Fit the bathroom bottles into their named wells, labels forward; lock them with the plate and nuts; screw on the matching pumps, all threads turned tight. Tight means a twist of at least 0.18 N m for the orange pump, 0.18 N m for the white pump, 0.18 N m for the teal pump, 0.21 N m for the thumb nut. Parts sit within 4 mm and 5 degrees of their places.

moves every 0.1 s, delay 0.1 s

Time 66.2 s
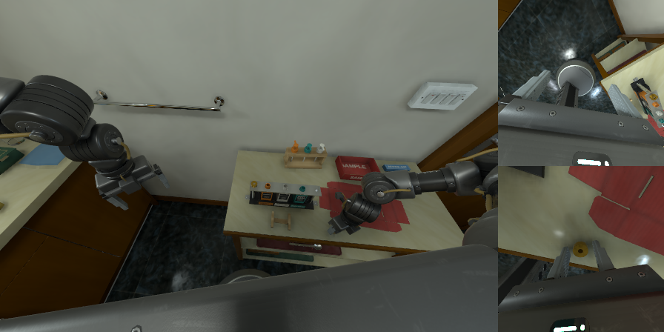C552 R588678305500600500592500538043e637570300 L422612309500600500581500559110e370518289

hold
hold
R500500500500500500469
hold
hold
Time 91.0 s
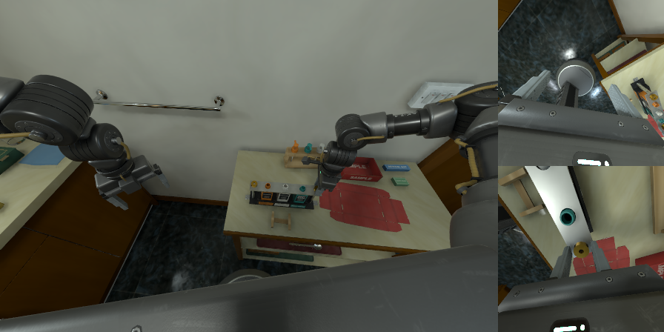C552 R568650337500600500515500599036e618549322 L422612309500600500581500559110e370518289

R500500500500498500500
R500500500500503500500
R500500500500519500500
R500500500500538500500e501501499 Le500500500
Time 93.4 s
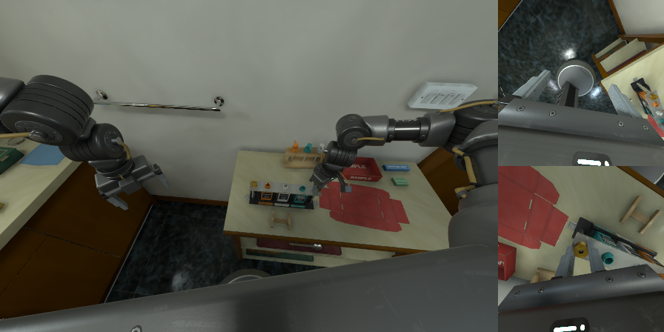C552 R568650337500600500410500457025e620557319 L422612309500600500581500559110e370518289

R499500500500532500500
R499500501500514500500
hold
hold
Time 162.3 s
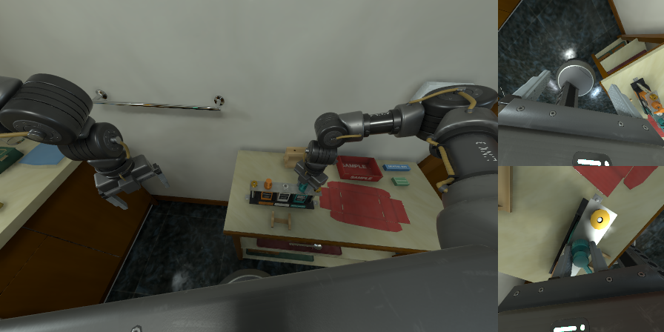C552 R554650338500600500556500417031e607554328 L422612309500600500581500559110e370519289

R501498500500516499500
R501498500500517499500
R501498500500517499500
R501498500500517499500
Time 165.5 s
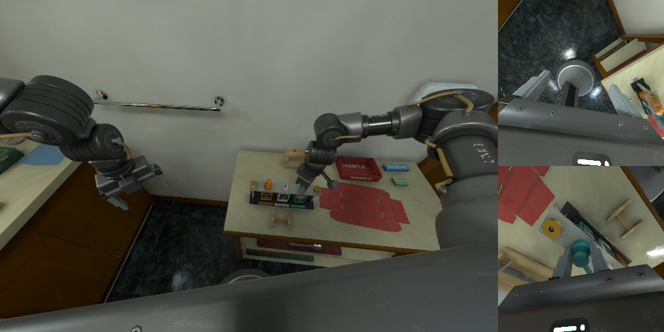C552 R554651338500600500434500425031e607556328 L422612309500600500581500559110e370519289

hold
R501499500500501500513
hold
hold
hold
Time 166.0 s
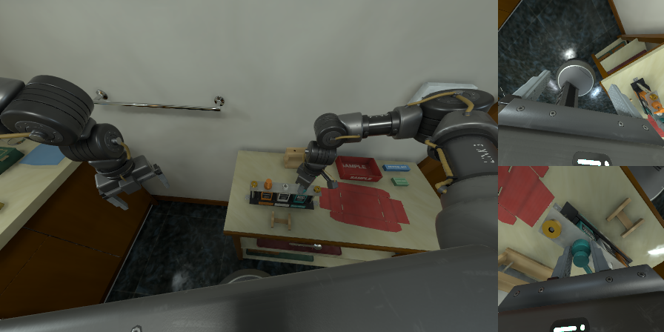C552 R554651338500600500433500426041e608556328 L422612309500600500581500559110e370519289

R500499499
R499492499
R500483500
R503468505500503500500e503471499 Le500500500
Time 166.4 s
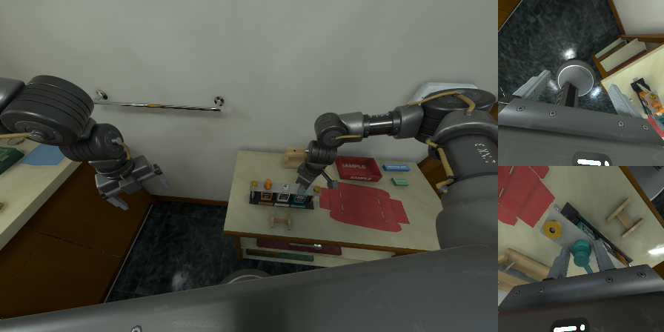C552 R554650338500600500432500426044e608555328 L422612309500600500581500559110e370519289

R508459513500507500508e506460496
R517463531502516501500e511466492
R526476546502525502500e514483490
R533489557502531502500
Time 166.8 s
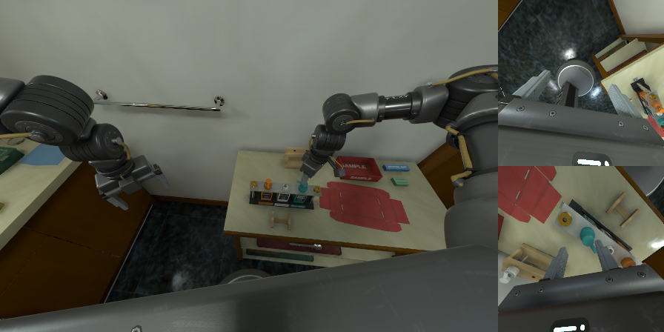C552 R557636344499600501426501433052e610543326 L422612309500600500581500559110e370519289

R535496559503532502500
R536499561504532501500
R535500560504532500500
R534501560504532500500
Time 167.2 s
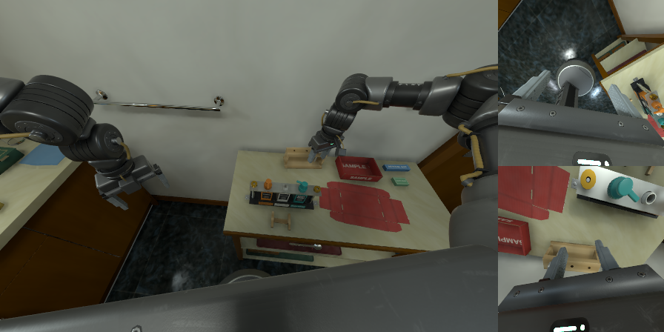C552 R570633366498600505405500470052e613543324 L422612309500600500581500559110e369519289

R534502559504532500500e476505514
R532506555504530499500
R527509547504525499500
R517515529503516499500
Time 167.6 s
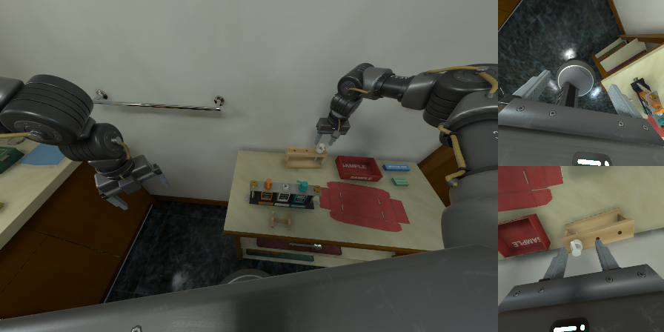C552 R583633389501600510401500512052e605545329 L422612309500600500581500559110e370519289

R508517513
R501512502
R500505500
hold
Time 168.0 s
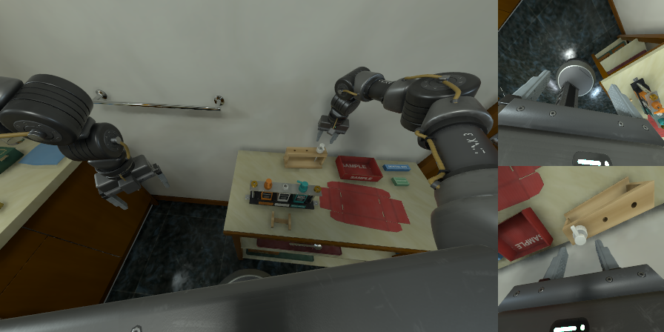C552 R588639397503599512404500526052e599550332 L422612309500600500581500559110e370519289

R499501500500500500500
hold
R500504499
R500510499
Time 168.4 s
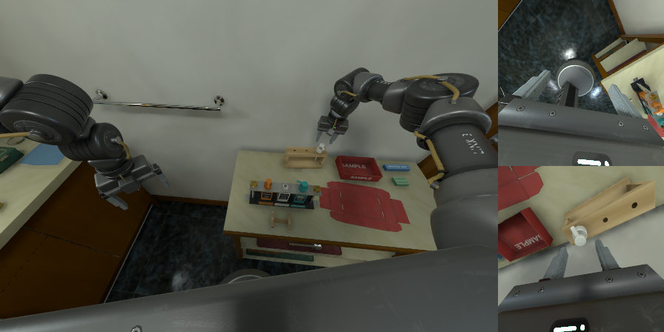C552 R588639397503599512404500526052e598551332 L422612309500600500581500559110e370519289

R500520498500500500496
R499530498
R499531499
R499525500
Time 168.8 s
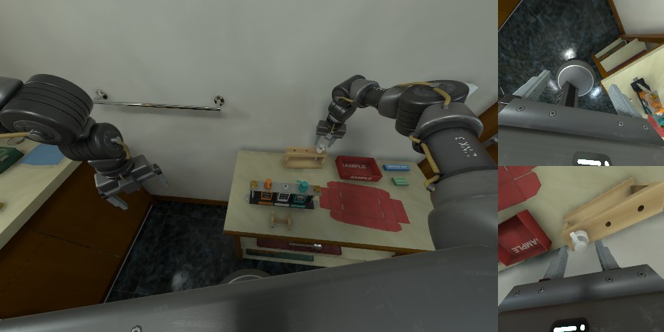C552 R588646397503599512404500526048e598555333 L422612309500600500581500559110e369519289

R500514500
R500507500500501500500
hold
hold
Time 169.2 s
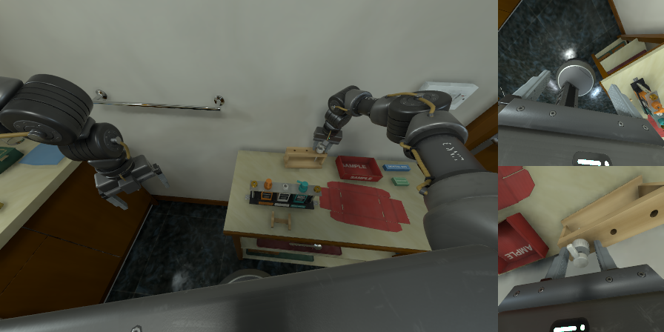C552 R587653396503599512404500527048e596560333 L422612309500600500581500559110e370519289

hold
R500500500500500500470
hold
hold
hold
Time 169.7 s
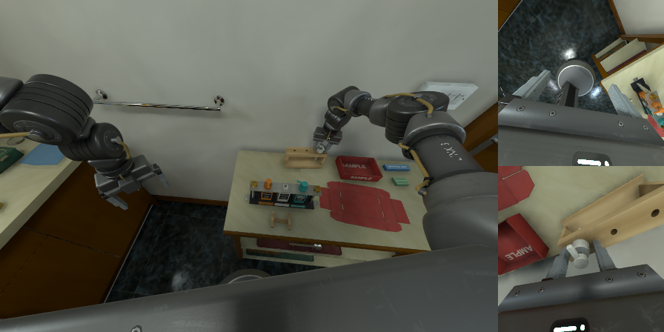C552 R587654397503599511404500527039e595560333 L422612309500600500581500559110e370519289

hold
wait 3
R500492500
R500481500
R500462500
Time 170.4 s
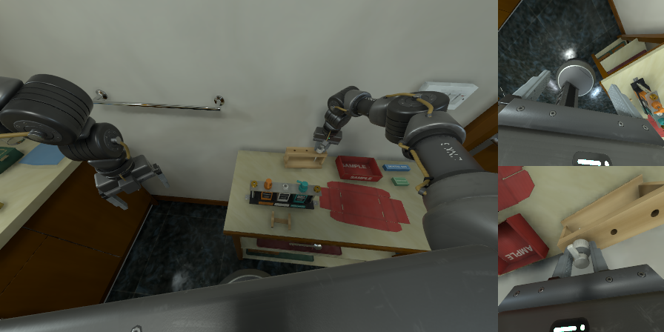C552 R587653396503599511404500527031e596560333 L422612309500600500581500559110e369519289

R500447499500499500500e510465496
R498435497500494500500e511455495
R495435495500486500500
R492447491499473500500
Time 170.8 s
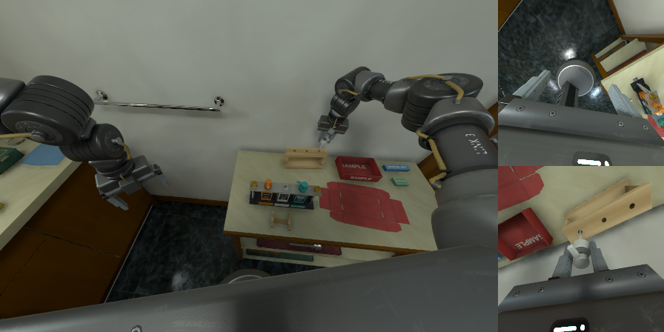C552 R587635396503599512403500524031e600548332 L422613309500600500581500559110e369519289

R488461488499461500500
R486477485499454500500
R485488485500452500500e510484491
R485496484500452500500e507488493
